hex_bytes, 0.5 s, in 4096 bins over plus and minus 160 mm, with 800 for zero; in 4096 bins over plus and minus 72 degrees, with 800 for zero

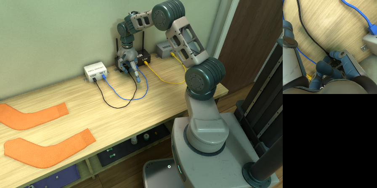R -58 759 909, 0 100 0, -49 0 87, 84, tips 0 -126 135, 12 0 160, 0 -23 98, -13 0 160. Base. Camera 1551, 2 73 69, 100 -2 0

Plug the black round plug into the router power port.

80986B7FE8008008007AD800800800800800800800800800800800800800800800
